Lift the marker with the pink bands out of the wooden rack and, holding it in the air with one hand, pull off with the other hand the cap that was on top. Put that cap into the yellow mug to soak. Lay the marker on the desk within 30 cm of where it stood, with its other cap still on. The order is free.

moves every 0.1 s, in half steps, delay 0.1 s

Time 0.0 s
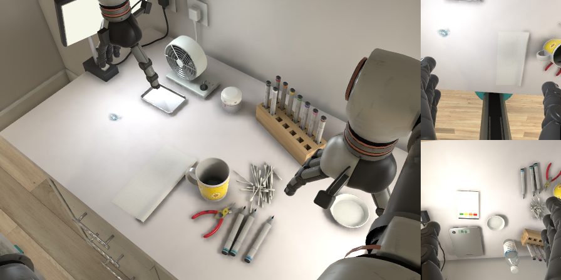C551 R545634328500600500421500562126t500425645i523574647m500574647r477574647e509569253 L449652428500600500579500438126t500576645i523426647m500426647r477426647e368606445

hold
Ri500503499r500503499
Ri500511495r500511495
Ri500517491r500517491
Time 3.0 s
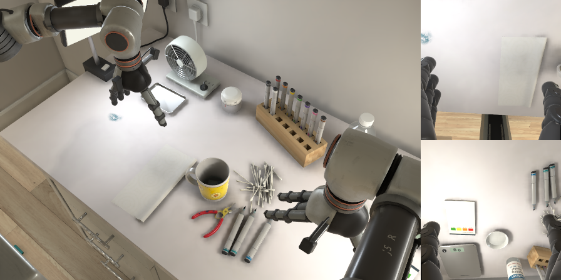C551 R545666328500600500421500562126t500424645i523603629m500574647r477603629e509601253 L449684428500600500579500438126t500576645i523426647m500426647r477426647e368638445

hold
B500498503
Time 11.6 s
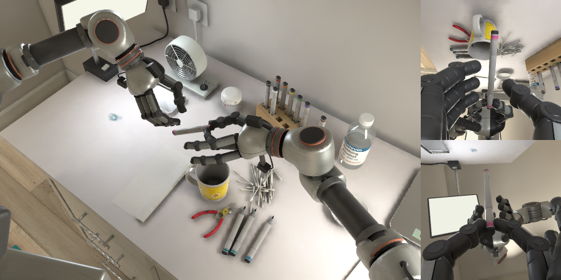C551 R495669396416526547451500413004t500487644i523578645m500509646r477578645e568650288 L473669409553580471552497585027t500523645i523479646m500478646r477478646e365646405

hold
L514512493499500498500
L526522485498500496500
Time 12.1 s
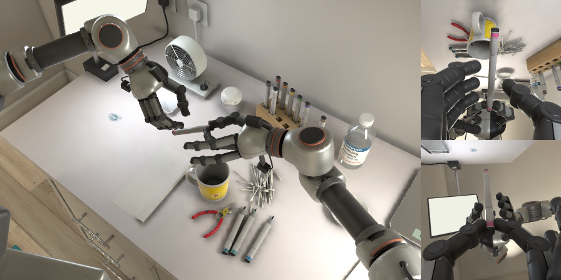C551 R495669396416526547451500413004t500487644i523578645m500509646r477578645e568650288 L476672407554579470552497585027t500523645i523479646m500478646r477478646e367648405

L523524488
L515520490499500498500
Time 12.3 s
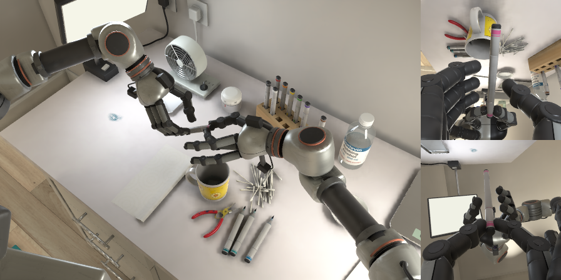C551 R495669396416526547451500413004t500487644i523578645m500509646r477578645e568650288 L480675405555578469552497585027t500523645i523479646m500478646r477478646e369650405

L508512494
hold
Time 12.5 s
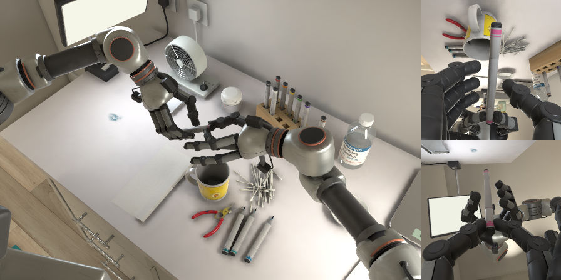C551 R495669396416526547451500413004t500487644i523578645m500509646r477578645e568650288 L481676404555578469552497585027t500523645i523479646m500478646r477478646e370651405

hold
Lt500497500i500502500m500502500r500502500
Lt500495500i500505500m500505500r500505500
hold
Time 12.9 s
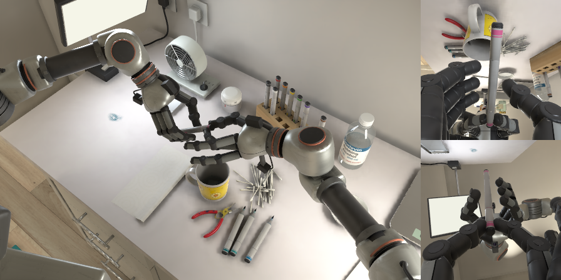C551 R495669396416526547451500413004t500487644i523578645m500509646r477578645e568650288 L482677404555577469552497585027t500523645i523479646m500479646r477479646e370652405

Lt500495500i500505500m500505500r500505500
Lt500495500i500505500m500505500r500505500
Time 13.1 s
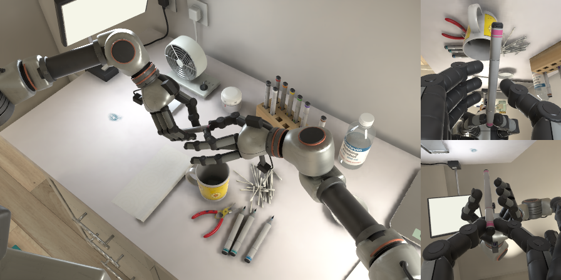C551 R495669396416526547451500413004t500487644i523578645m500509646r477578645e568650288 L482677404555577469552496585020t500520645i523483646m500482647r477482647e370652405

Lt500495500i500505500m500505500r500505500
Lt500495500i500505500m500505500r500505500
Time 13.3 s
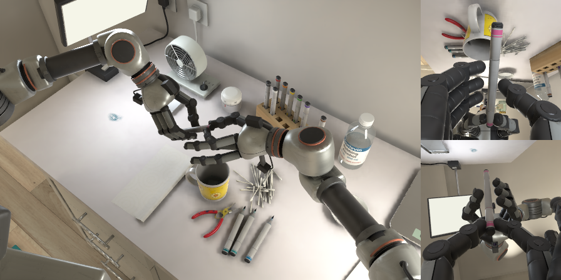C551 R495669396416526547451500413004t500487644i523578645m500509646r477578645e568650288 L482677404555577469552496585015t500517645i523485647m500484647r477484647e370652405

Lt500495500i500505500m500505500r500505500
Lt500501500i500501500m500505500r500505500
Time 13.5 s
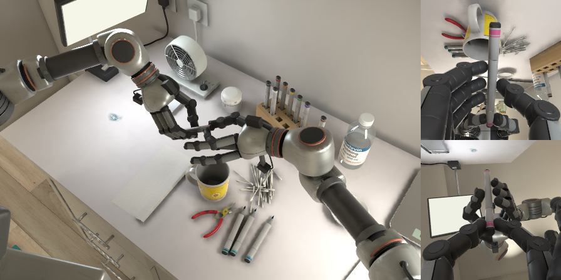C551 R495669396416526547451500413004t500487644i523578645m500509646r477578645e568650288 L482677404555577469552496585010t500515645i523488647m500487647r477487647e370652405

Lt500501500m500501500r500505500
Lt500494498i500504499m500502499r500502499
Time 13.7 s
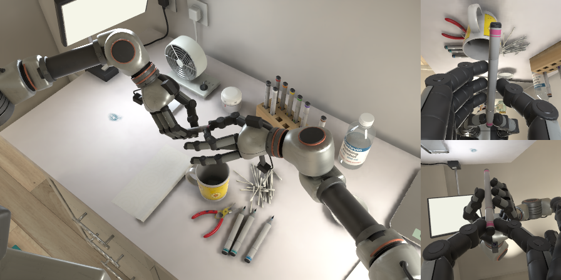C551 R495669396416526547451500413004t500487644i523578645m500509646r477578645e568650288 L482677404555577469552496585008t500515646i523488647m500489647r477489647e370652405

Lt500483493i500509497m500506497r500506497
Lt500474487i500513495m500511495r500510495
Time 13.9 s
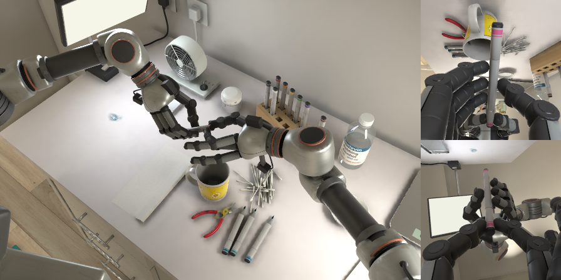C551 R495669396416526547451500413004t500487644i523578645m500509646r477578645e568650288 L482677404555577469552496585009t500516646i523489647m500489647r477491647e370652405

Lt500473485i500514493m500513494r500512494
R502498499 Lt500474486i500515493r500513494
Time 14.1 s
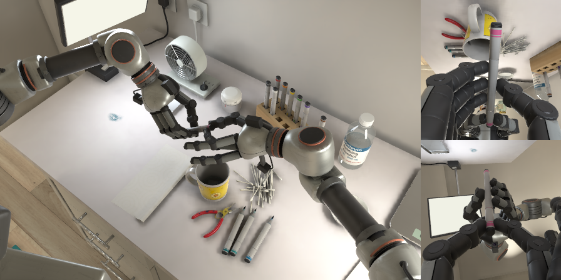C551 R495669396416526547451500413004t500487644i523578645m500509646r477578645e568650288 L482677404555577469552496585006t500514645i523490647m500490646r477491646e370652405

R505494497
R510490493
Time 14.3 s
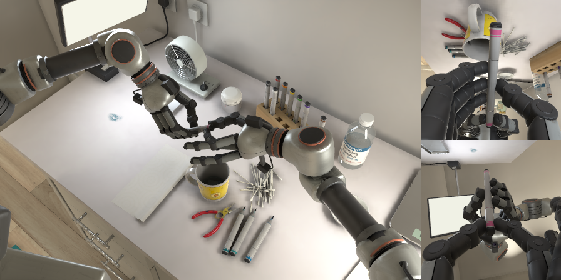C551 R495669396416526547451500413004t500487644i523578645m500509646r477578645e568650288 L482677404555577469552497585005t500513645i523490646m500490646r477491646e370652405

R519484488e500496482
R526476485
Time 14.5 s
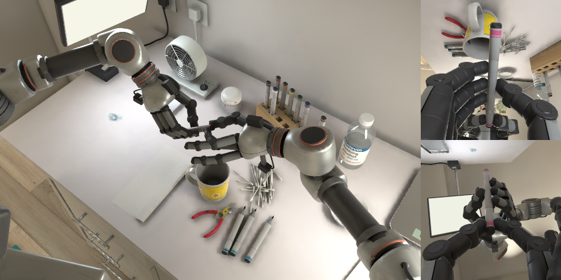C551 R495668395416526547451500413004t500487644i523578645m500509646r477578645e568650287 L482677404555577469552497585005t500513645i523490646m500490646r477491646e371652405

R527472482
R527474482
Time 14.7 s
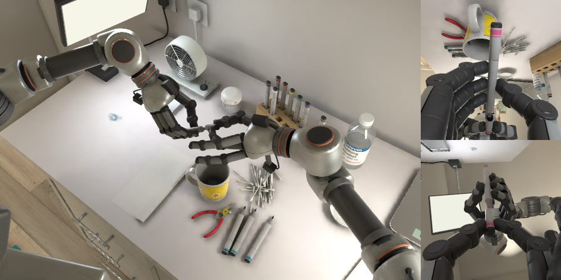C551 R498665394416526547451500413004t500487644i523578645m500509646r477578645e568650285 L482677404555577469552497585005t500513645i523490646m500490646r477491646e370652405

R517484489
hold
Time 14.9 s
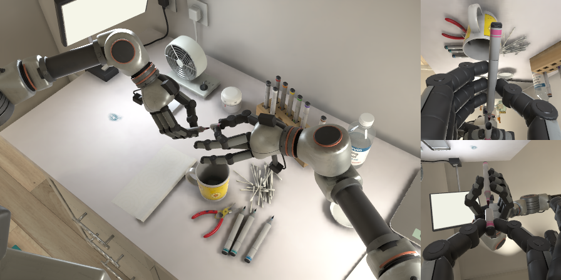C551 R501662392416526547451500413004t500487644i523578645m500509646r477578645e569651282 L482677404555577469552496585005t500513645i523490646m500490646r477491646e370652405

hold
hold
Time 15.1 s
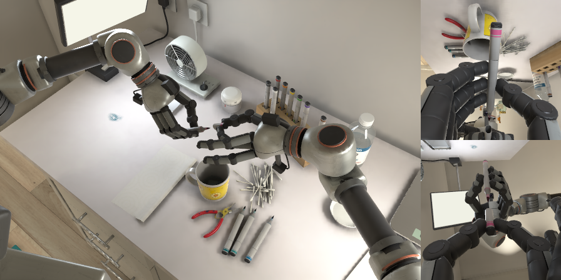C551 R502662391416526547451500413004t500487644i523578645m500509646r477578645e569652281 L482677404555577469552496585005t500513645i523490646m500490646r477491646e370652405

B500500499
B500500490
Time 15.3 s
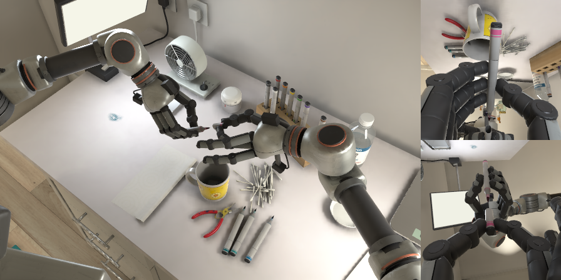C551 R502662391416526547451500413004t500487644i523578645m500509646r477578645e568652282 L482677404555577469552496585005t500513645i523490646m500490646r477491646e370652405

B500500474
B500500457
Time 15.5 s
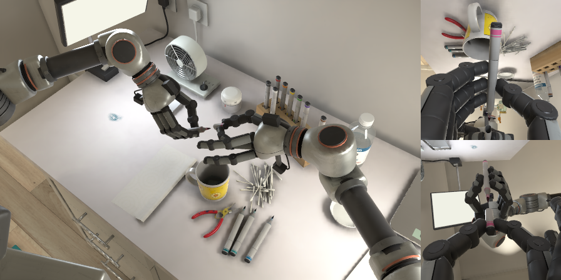C551 R503662390416526548450500413004t500487644i523578645m500509646r477578645e568652280 L483677403555577469553496585005t500513645i523490646m500490646r477491646e372652405

B500500445
B500500439
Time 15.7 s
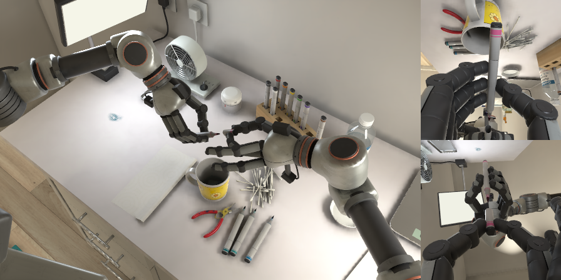C551 R509662384419526553445500416004t500487644i523578645m500509646r477578645e568652270 L490677398553577465559497581005t500513645i523490646m500490646r477491646e379652407

B500500438
B500500444
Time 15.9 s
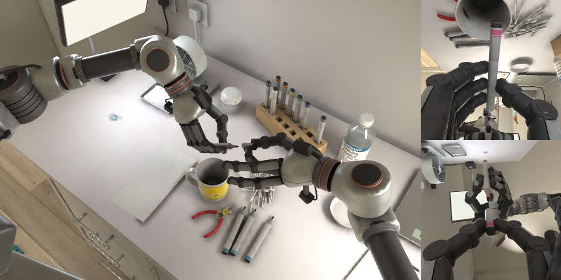C551 R519662374425526560437500422004t500487644i523578645m500509646r477578645e566652255 L501677390549577460566497575005t500513645i523490646m500490646r477491646e391652409

B500500455
B500500470
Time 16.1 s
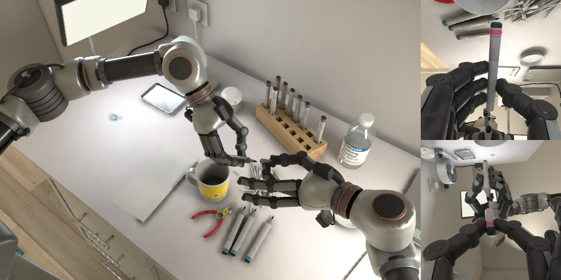C551 R527662364430526567431500428004t500487644i523578645m500509646r477578645e563652241 L510677381545578456572497569005t500513645i523490646m500490646r477491646e403652410

B500500487
hold
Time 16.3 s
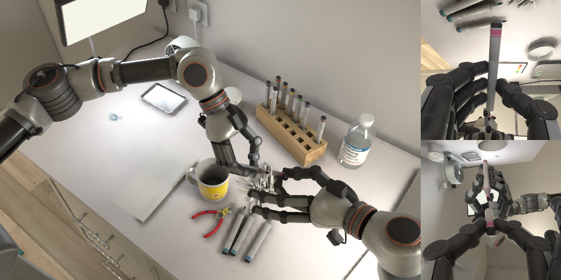C551 R531662357434526570427500432004t500487644i523578645m500509646r477578645e561652233 L515677375543578454576497565005t500513645i523490646m500490646r477491646e409652410

hold
R500500500
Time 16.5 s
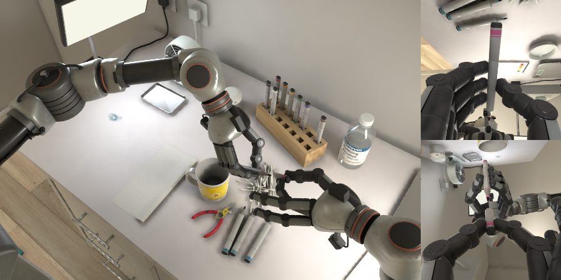C551 R531662357434526571427500432004t500487644i523578645m500509646r477578645e560652232 L515677375543578454576497565005t500513645i523490646m500490646r477491646e410652410

hold
hold
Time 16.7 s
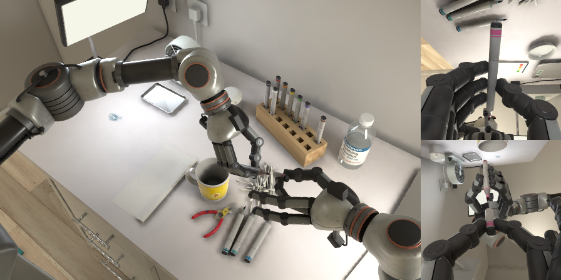C551 R531662357434526570427500432004t500487644i523578645m500509646r477578645e560652232 L515677376543577454576496565005t500513645i523490646m500490646r477491646e409652410

hold
L500500500
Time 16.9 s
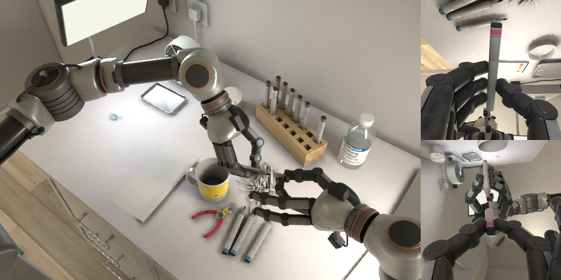C551 R531662357434526571427500432004t500487644i523578645m500509646r477578645e560652232 L515677375543577454576496565005t500513645i523490646m500490646r477491646e410652410

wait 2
R483512515493502495500 L489512531511512503500
R465524532485506488500 L478526563522526507500
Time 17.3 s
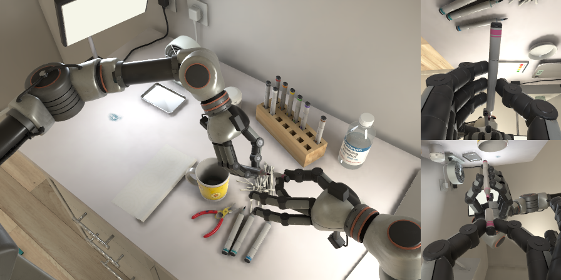C551 R531662357434526571427500432004t500487644i523578645m500509646r477578645e560652232 L515677375543577454576496565005t500513645i523490646m500490646r477491646e410652410

R454530542478508484500 L475534583527532509500
R449534546477508482500 L471536589531536511500
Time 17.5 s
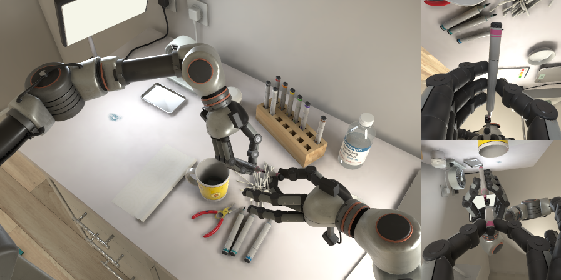C551 R527664360437533570426499433004t500487644i523578645m500509646r477578645e561648236 L513680382537582456582493557005t500513645i523490646m500490646r477491646e410651410

R448534547477508482500 L469536590531538513500
R445536546477508482500 L469538588531538513500
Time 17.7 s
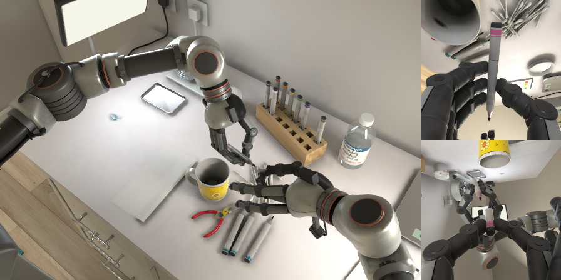C551 R522668366441543569424499435004t500487644i523578645m500509646r477578645e562641242 L510684392528588461589491545005t500513645i523490646m500490646r477491646e412650409

R446536548477508481500 L469538590532536510500
R446534548477508481500 L469538590532536510500
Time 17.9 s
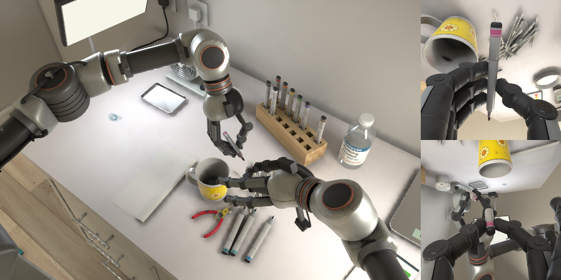C551 R516673371446552566422498438004t500487644i523578645m500509646r477578645e561632250 L506689402519593468595491530005t500513645i523490646m500490646r477491646e414649407

R446536548475508481500 L469538590533536512500
R448536547477508482500 L469542588533536512500
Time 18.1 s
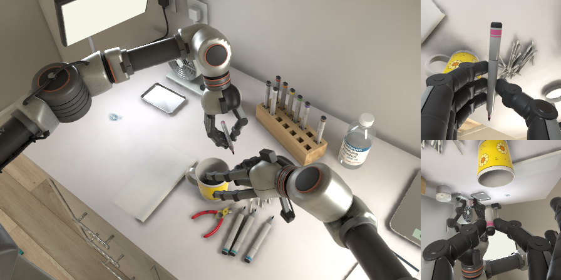C551 R511676375451560563420498440004t500487644i523578645m500509646r477578645e558621261 L504692409514596474598491519005t500513645i523490646m500490646r477491646e416648405

R449534546479508481500 L471550580531534511500
R452532542480508483500e436438598 L476558568527528509500
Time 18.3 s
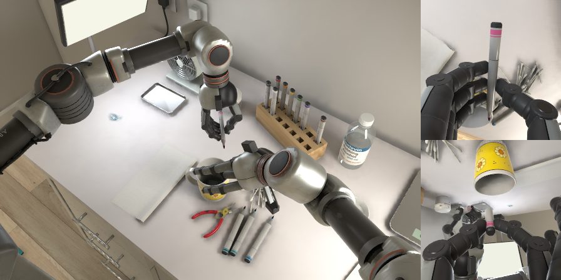C551 R504681381458570558418498443004t500487644i523578645m500509646r477578645e552611273 L499697422505599487600495501005t500513645i523490646m500490646r477491646e418648404

R459524534482506487500e463478577 L484562544518518504500
R470518524487504491500e494514555 L494556519508508503500
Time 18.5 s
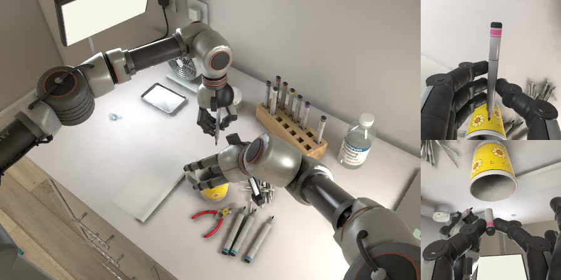C551 R499685386465577553416499445004t500487644i523578645m500509646r477578645e545604284 L497704429501600496599499490005t500513645i523490646m500490646r477491646e418650404

R488510513493504495500e506520529 L500534504
R500504504
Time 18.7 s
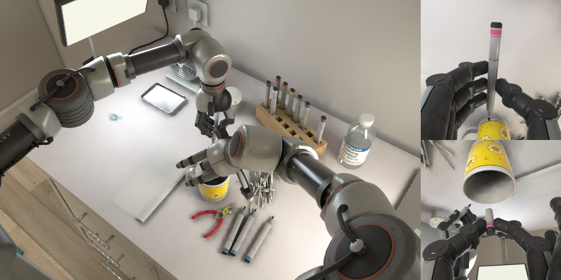C551 R495687389468581549415500447004t500487644i523578645m500509646r477578645e544605290 L496710432500600499599500486005t500513645i523490646m500490646r477491646e417652405

L500500500502500499500
Lt500476487
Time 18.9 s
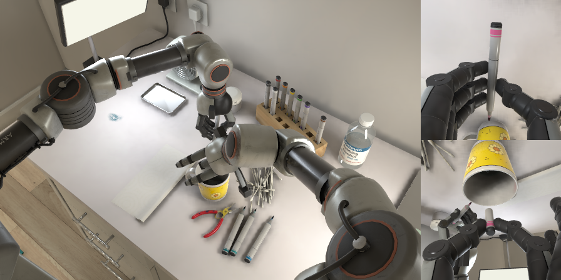C551 R496688390470582549415500448004t500487644i523578645m500509646r477578645e544606291 L496711432500600499599500486005t500513645i523490646m500490646r477491646e417653405

R500504500 L498504501
R498524501 L500520500
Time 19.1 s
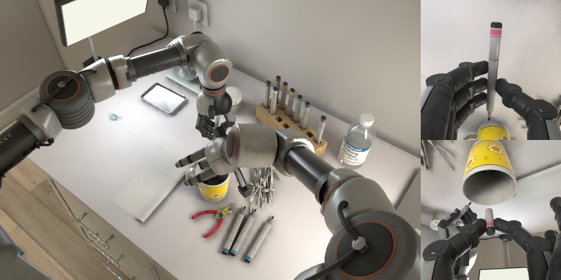C551 R495688390470582549415500447004t500487644i523578645m500509646r477578645e544606291 L496711432500600500599500486005t500513645i523490646m500490646r477491646e417653405

R496544502500498500500e510524520 L500536500
R498550501e514532520 L499542503
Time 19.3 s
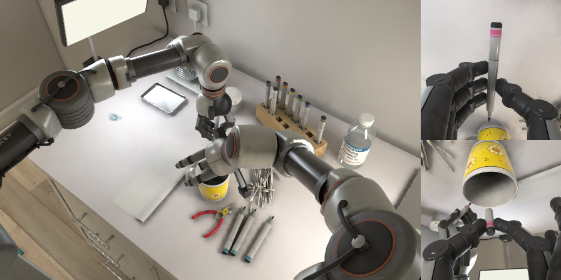C551 R495690390470582549415500447004t500487644i523578645m500509646r477578645e544607292 L496713432500600500599500486005t500513645i523490646m500490646r477491646e417654405

R501546502e512528519 L499538503
R500536500e507520514 L500530500
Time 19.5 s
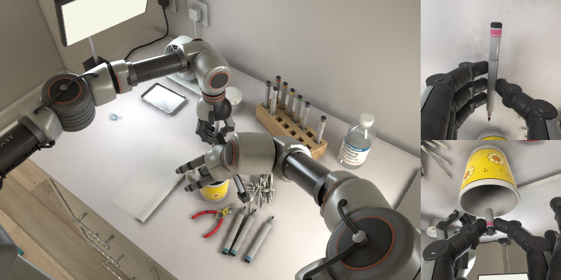C551 R495695390469582548415500447004t500487644i523578645m500509646r477578645e546610295 L496718432500600500599500486005t500513645i523490646m500490646r477491646e417656406

R499524498e506514508 L500520500
R499514498e503508505 L500512500
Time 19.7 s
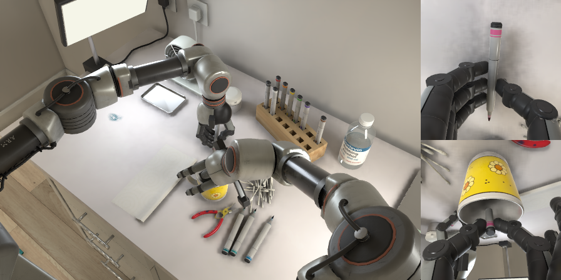C551 R495700390469582548415500447004t500487644i523578645m500509646r477578645e547613296 L496721432500600500599500486005t500513645i523490646m500490646r477491646e417658406

Re501502502
hold
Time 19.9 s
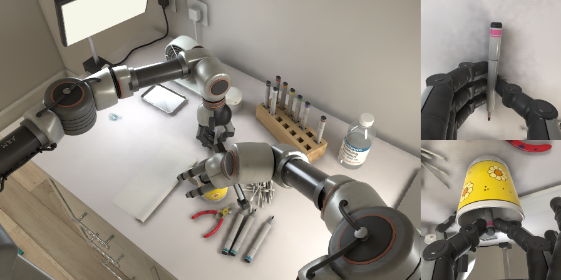C551 R495701390469582549415500447004t500487644i523578645m500509646r477578645e547614297 L496722432500600500599500486005t500513644i523490646m500490646r477491646e417659406

hold
Rt500512495m500482491 Lt500487495i500508497m500507498r500507497
Rt500501500m500499500 Lt500501500i500501500m500501500r500501500
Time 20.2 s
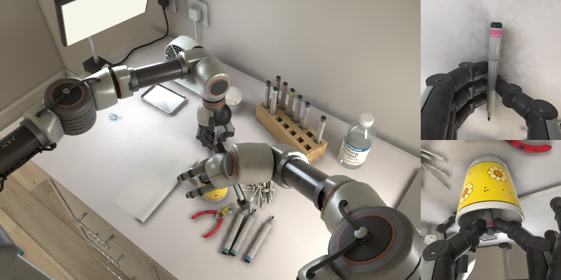C551 R495701390469582549415500447004t500487644i523578645m500509646r477578645e547614297 L496722432500600500599500486005t500513644i523490646m500490646r477490646e417659406

Rt500499500m500501500 Li500499500m500499500r500499500
R501500502t500498500m500501500 Lt500501500i500498500m500498500r500499500
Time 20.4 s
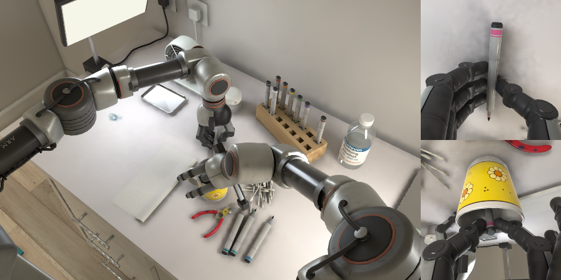C551 R495701390469582549415500447007t500487644i523578645m500511647r477578645e547614297 L496722432500600500599500486007t500514645i523489647m500489647r477490647e417659406

Rt500498500m500501499 Lt500501500i500497500m500498500r500498500
Rt500497499m500501499 Lt500503500i500497500m500497500r500497500
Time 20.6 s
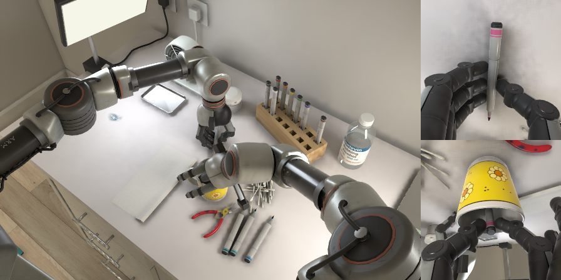C551 R495701390469582549415500447009t500485644i523578645m500512647r477578645e547614297 L496722432500600500599500486009t500515645i523488647m500488647r477489647e417659406

Rt500496499m500503499 Lt500510500i500490500m500490500r500489500
Rt500497500 Lt500513500i500487500m500486500r500485500
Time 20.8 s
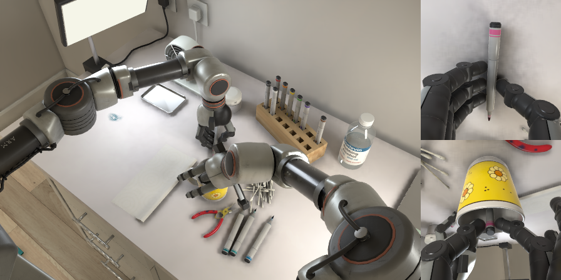C551 R495701390469582549415500447011t500484644i523578645m500513646r477578645e547614297 L496722432500600500599500486011t500515644i523487646m500487646r477488646e417659406

Ri500510495m500504501r500510495 Lt500514500i500486500m500486500r500485500
Rt500499501i500514492m500504501r500514492 Lt500512500i500489500m500489500r500489500
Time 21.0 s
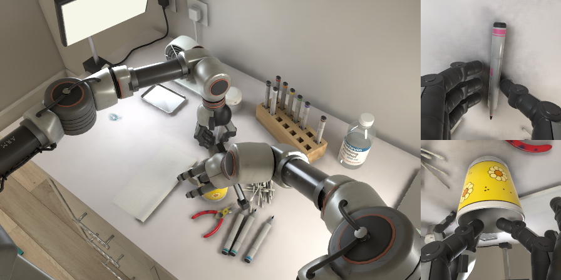C551 R495701390469582549415500447015t500482644i523578645m500515646r477578645e547614297 L496722432500600500599500486025t500522644i523479646m500479646r477479646e417659406

Rt500499501i500514492r500514492 Lt500509500m500493500r500493500
Rt500499501i500513491r500513491 Lt500499500i500499500m500499500r500499500
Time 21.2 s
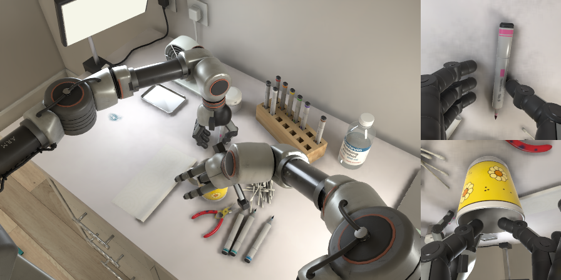C551 R495701390469582549415500447017t500481644i523585641m500516646r477585641e547614297 L496722432500600500599500486035t500527644i523474646m500475646r477474646e417659406

Ri500510493r500510493 Lt500488497i500507499m500506499r500506499
Ri500508494r500508494 Lt500477494i500512498m500512498r500512498
